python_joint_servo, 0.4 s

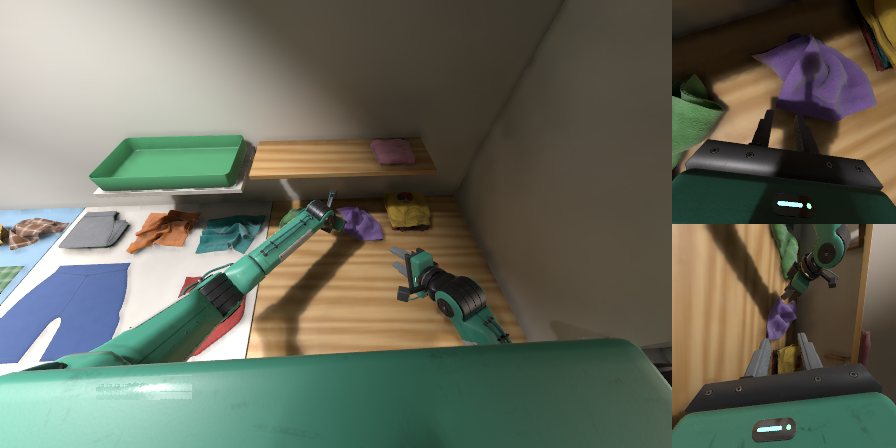R joints -20 25 -9 139 19 -53 -87, 443 -193 228, 77 35 -53, 48 21 85, 41. L joints 39 5 -53 66 29 -58 11, 697 -40 62, 42 -31 -85, -56 -83 3, 31. Torso joints 808. Base. Head -3 52. Camera 130 -5 792, 62 -3 -78, -5 -100 0
right.servo_j([-0.356, 0.437, -0.165, 2.420, 0.328, -0.930, -1.524])
right.gripper.move(0.041)
left.servo_j([0.683, 0.092, -0.921, 1.149, 0.507, -1.007, 0.194])
left.gripper.move(0.031)
torso.move(0.808)
base.move(0.000, 0.000, 0.000)
head.move(-0.051, 0.900)

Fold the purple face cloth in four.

right.servo_j([-0.357, 0.437, -0.165, 2.421, 0.328, -0.929, -1.525])
left.servo_j([0.734, -0.003, -0.919, 0.916, 0.530, -0.891, 0.124])
